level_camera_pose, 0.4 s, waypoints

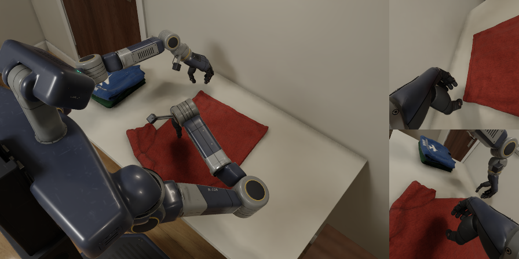R -58 976 815, 1 100 0, -17 0 98, 39, tips 15 20 124, 21 74 125, 4 74 125, -12 74 122, -27 76 109. L 25 998 1099, 2 100 9, -100 2 -1, 34, tips 15 -22 124, 21 -71 125, 4 -71 125, -12 -71 122, -28 -73 110. Base. Camera 1897, 0 77 64, 100 0 0
R486744454501600500483500598039t500500500i500500500m500500500r500500500l500500500 L506750525502600509400502499034t500500500i500500500m500500500r500500500l500500500 B500500500

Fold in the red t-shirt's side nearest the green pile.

R453748457500600500462500593039 L506752525503599513402500518033r500501500
